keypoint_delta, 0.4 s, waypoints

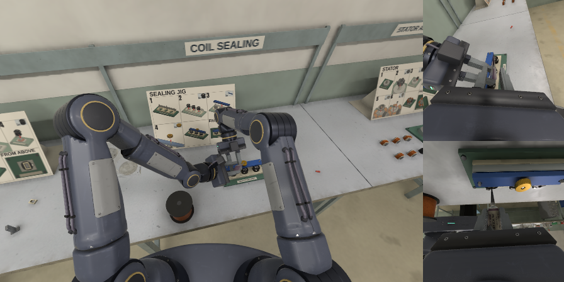R 103 644 411, 22 69 -69, 95 0 31, 26. L 95 613 391, 78 47 42, 29 32 -90, 27. Base. Head 0 49. Camera 740, 0 75 66, 100 0 0

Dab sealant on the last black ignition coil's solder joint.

R500497499504501503495501500 L476487486501499500501499500 E499500
